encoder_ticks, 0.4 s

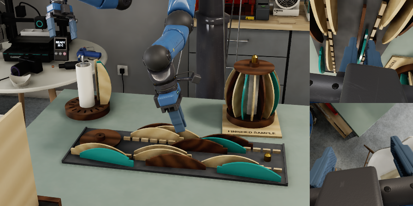R joints -15 23 94 32 -104 -95, 549 23 1072, 3 53 -85, 85 43 31, 94. L joints 57 30 65 -18 -96 -89, 315 694 950, -26 15 -95, -51 -86 0, 17. Torso joints 802. Base. Camera 755 1780 1593, -28 -85 -43, -94 33 -2
1882,2313,3117,2406,867,962,94,2693,2389,2791,1848,957,1034,17,802,0,0,2048

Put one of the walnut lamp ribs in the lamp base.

1883,2313,3118,2407,866,961,94,2686,2398,2743,1833,990,1051,17,803,0,0,2048
